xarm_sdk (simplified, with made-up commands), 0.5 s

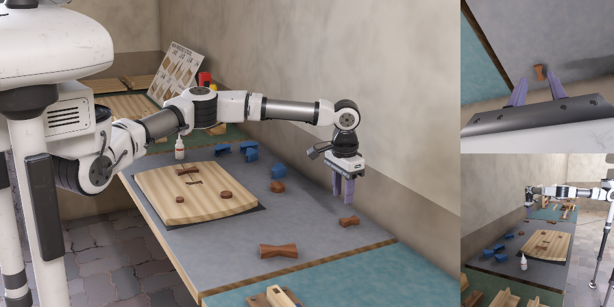R 882 -139 948, 8 -2 -100, 25 97 0, 41. Base. Camera -74 -875 1535, 57 73 -38, 79 -61 2
arm.set_servo_cartesian([882.1, -138.7, 948.1, -179.9, 4.6, 165.8])
arm.set_gripper_position(315)
base.move(0.0, 0.0, 0.0)

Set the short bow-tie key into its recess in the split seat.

arm.set_servo_cartesian([910.8, -145.0, 914.3, -180.0, 4.9, 165.8])
base.move(-0.1, 0.1, 0.0)
